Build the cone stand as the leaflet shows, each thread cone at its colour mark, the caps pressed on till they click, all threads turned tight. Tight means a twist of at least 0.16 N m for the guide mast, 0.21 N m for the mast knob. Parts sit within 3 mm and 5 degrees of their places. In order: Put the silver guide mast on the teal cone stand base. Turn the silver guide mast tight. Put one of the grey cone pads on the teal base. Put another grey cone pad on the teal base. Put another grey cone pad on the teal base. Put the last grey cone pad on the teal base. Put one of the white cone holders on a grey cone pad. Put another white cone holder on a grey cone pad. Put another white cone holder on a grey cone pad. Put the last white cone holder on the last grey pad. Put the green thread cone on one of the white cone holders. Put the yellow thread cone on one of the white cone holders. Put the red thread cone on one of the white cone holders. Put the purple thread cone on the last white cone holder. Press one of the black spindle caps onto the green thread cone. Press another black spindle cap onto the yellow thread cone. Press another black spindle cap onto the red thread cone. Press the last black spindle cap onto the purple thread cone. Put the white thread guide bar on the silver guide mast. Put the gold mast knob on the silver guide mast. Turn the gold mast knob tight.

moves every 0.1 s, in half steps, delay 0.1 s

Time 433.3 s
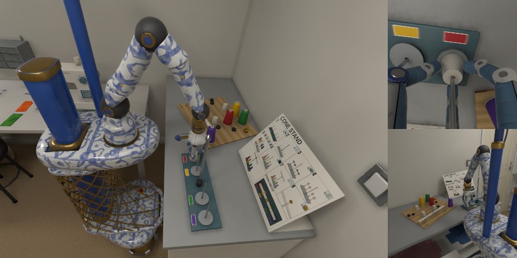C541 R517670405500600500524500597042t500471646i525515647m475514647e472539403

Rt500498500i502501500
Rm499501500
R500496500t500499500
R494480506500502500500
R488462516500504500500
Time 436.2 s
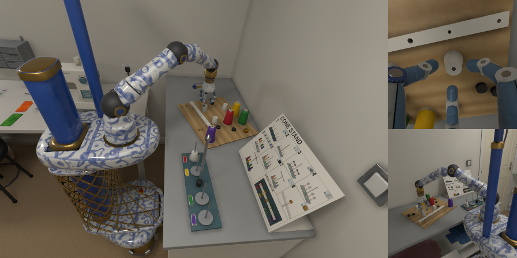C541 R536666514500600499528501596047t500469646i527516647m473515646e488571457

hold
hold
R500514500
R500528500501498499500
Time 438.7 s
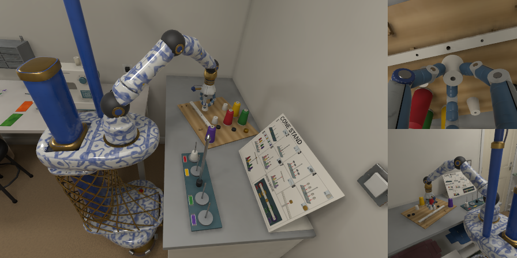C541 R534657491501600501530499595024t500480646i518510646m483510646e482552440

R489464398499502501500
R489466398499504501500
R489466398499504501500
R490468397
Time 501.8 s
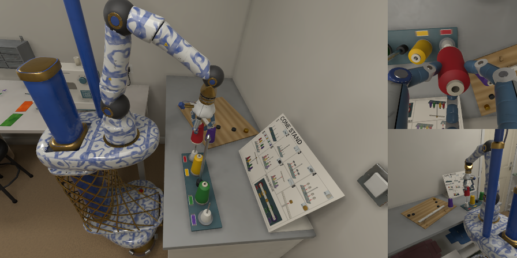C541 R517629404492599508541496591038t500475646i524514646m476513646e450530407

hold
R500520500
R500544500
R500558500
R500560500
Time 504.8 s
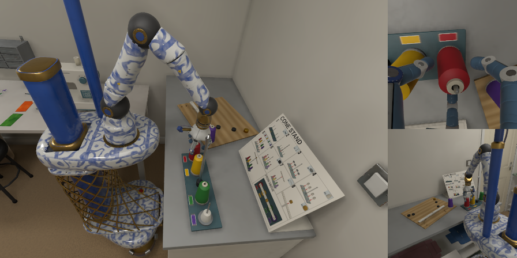C541 R517659404491599509541496591060t500462647i533519647m467519647e467537403

R501468501499500499500
R501450501497500497500
R506438503497500497500
R512432511496500496500
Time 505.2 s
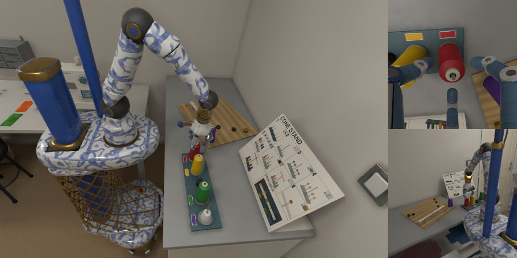C541 R518649404493600507541497591061t500462647i533519647m467519647e460534405

R519434521494500494500
R528450540494500494500
R536472558496500496500
R543496577496500496500
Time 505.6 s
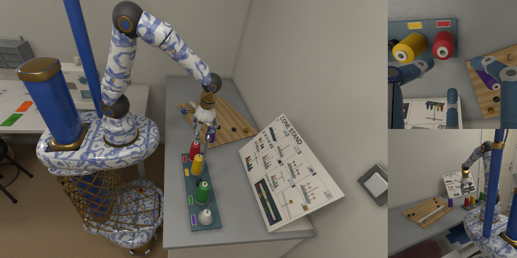C541 R524638412497600503541499591061t500462647i533519647m467519647e457532409

R546512588496500496500
R546524591
R545532587500500497500
R542536578500500497500
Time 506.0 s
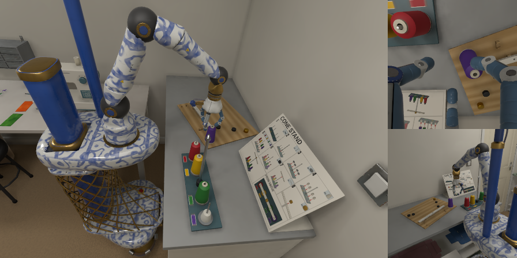C541 R534642431499600500541501591061t500462647i533519647m467519647e468537413

R536536567500502497500
R524536542
R512532519
R503520506
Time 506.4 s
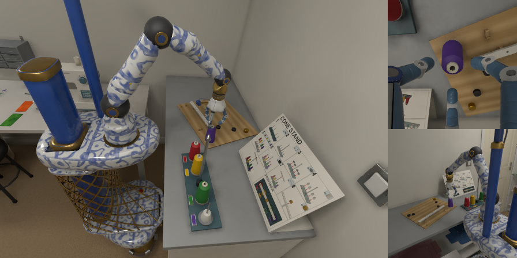C541 R539650441499600500542501591061t500462647i533519647m467519647e477542418

hold
hold
hold
R503514497
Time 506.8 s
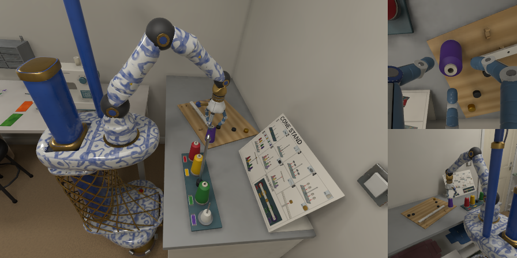C541 R539651441500600500542500591061t500462647i533519647m467519647e477542418

R504530496
R504538496
R501538499
R499536499
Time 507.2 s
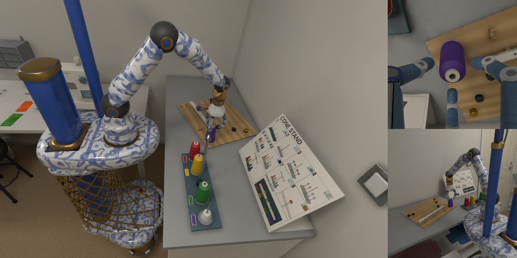C541 R540658440500600500542500591061t500462647i533519647m467519647e481545418

R500530500
R500516500
hold
hold
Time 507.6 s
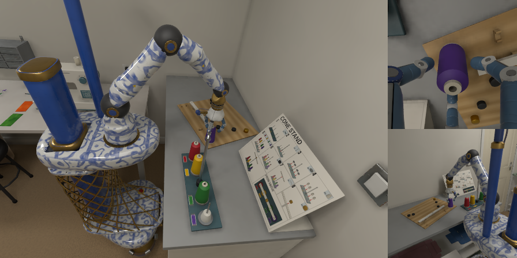C541 R540662440500600500542500591061t500462647i533519647m467519647e483546419

hold
R500500500t500504500i497498500m503498500
Rt500509500i492496500m508495500
Rt500513500i489494500m511494500
Rt500509500m508496500
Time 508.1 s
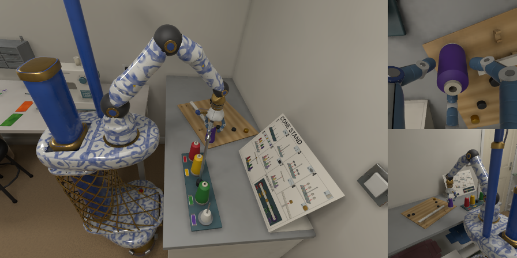C541 R540662440500600500542500591049t500468647i529517647m472516647e483546419

Rt500505499i494496498m507496498
Rt500509496i489493495m511494495
Rt500513494i483490492m517490492
Rt500513494m516491492
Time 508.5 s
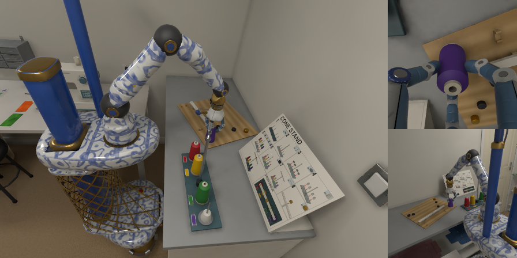C541 R540663440500600500542500591038t500473647i524514647m477513647e483546419

R500496497
R501476493t500512495
R501452484m514490493
R505440457
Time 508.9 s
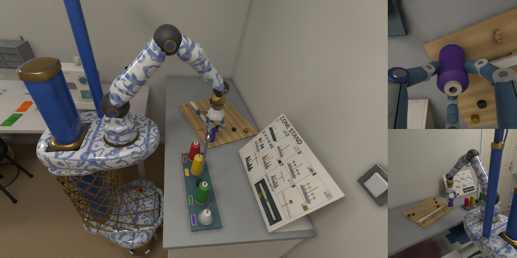C541 R540659439500600500542500591038t500474646i524514646m478513646e480544417

R507438429500502500500
R509438409500504500500
R509442406
R509444404500502503500
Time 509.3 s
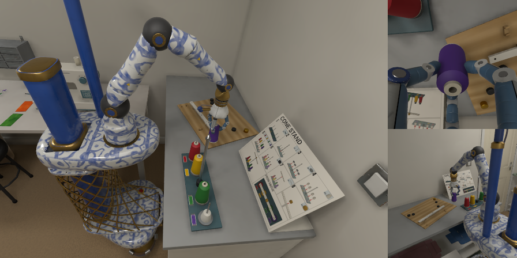C541 R542646424500600500544500590038t500473646i524514646m477513646e473539410

R509446401500504503500
R507448399
R507450399499502501500
R509454398499504501500i485490493
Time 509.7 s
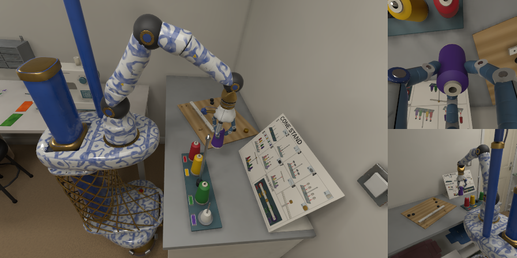C541 R543634402499600501545500589038t500473646i524514646m477513646e469538403

R507456397
R503460395
R499466394
R497474393
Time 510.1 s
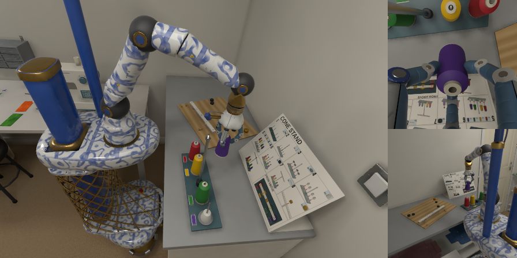C541 R544625380499600501547500588038t500473646i524514646m477513646e469539397

R491480393
R486488393
R477494393499498499500
R469502393499494499500
